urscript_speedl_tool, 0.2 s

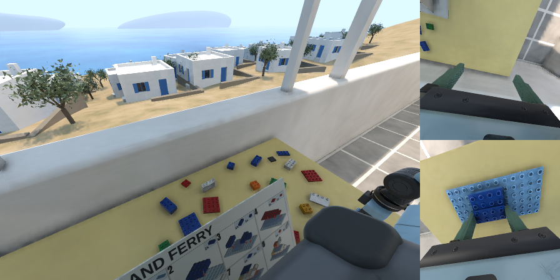R 516 543 263, -1 100 1, -87 0 -49, 62. L -489 176 14, 0 100 1, -86 0 -51, 110. Base. Head -31 37. Camera 575, 0 60 80, 100 0 0

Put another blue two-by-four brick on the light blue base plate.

speedl(in_tool([-0.004, 0.009, 0.002, 0.00, 0.00, 0.00]), a=5) # right
rq_move(134) # right
speedl(in_tool([0.000, 0.000, 0.000, 0.00, 0.00, 0.00]), a=5) # left
rq_move(0) # left
set_base([0.000, 0.000, 0.00])
set_head([0.00, 0.00])
